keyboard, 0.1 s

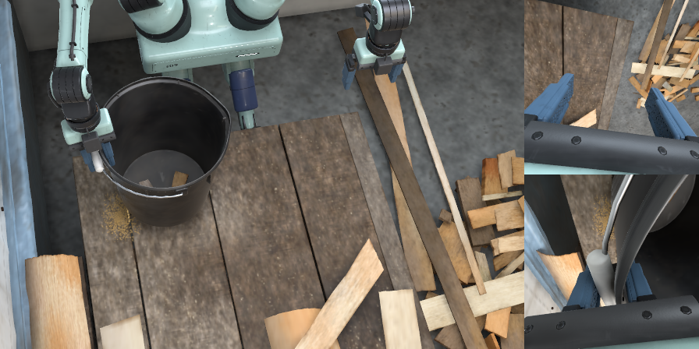R -237 1492 793, 16 97 -21, 94 -9 32, 32. L 334 1417 979, 0 100 0, 98 0 22, 94. Camera 2489, 6 89 46, 100 -7 0

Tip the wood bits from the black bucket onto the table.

R> d6 r12 k2 q1 j1 x10
